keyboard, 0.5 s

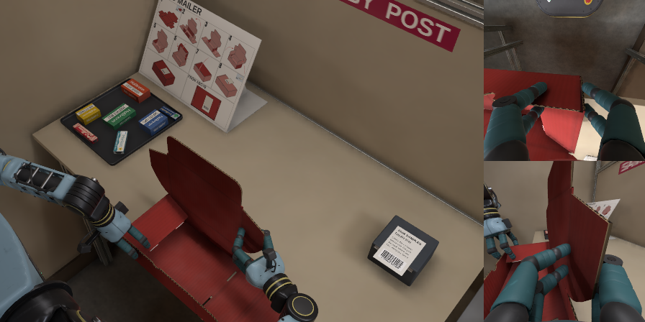R -4 976 621, -52 2 85, 85 1 52, 0, tips 19 3 126, 19 14 129, -19 13 131, -19 0 129. L -272 1062 660, 27 96 10, -74 14 66, 49, tips 18 33 130, 19 -33 131, -19 -39 131, -19 34 131. Base. Camera 1919, 0 76 65, 100 0 0

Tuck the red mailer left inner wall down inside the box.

L> a5 f10 w6 k3 e1 j8 x49 thumb 0 -19 -5 index 0 23 -7 middle 0 26 -8 ring 0 -25 -8
